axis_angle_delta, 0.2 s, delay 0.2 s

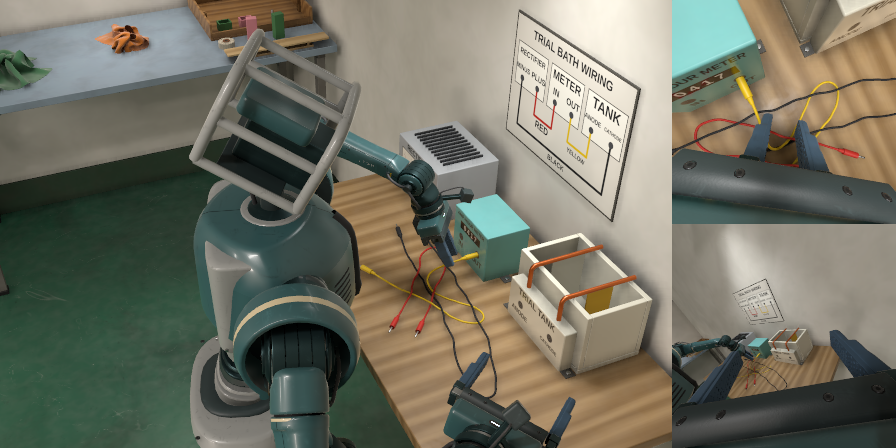R 337 -357 437, 60 80 -7, 78 -60 -16, 110. L 405 345 96, 36 -14 -92, -37 -93 0, 30. Base. Camera 43 -1089 1250, 6 81 -59, 100 -9 -2

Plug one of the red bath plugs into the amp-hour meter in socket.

right position: 0.0 0.0 0.0
left position: -1.4 -1.8 -0.1; rotation: 0.01 0.02 -1.00 17.5
base: 0.0 0.0 0.0
